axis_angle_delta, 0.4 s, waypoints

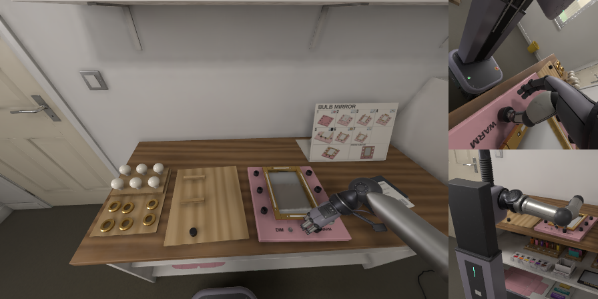R 307 -316 58, 1 -1 -100, -22 98 -1, 36, tips 14 13 104, 20 62 106, 5 63 105, -8 33 55. Base. Head -3 43. Camera 130 -5 601, 73 -4 -68, -5 -100 0

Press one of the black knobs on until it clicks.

position: -0.1 0.0 -1.5; rotation: 0.82 0.57 0.01 0.9; gripper: 2.2; thumb: -0.2 0.4 0.1; index: 0.0 0.0 0.0; middle: 0.0 0.0 0.0; ring: 0.0 0.0 0.0
base: 0.0 0.0 0.0
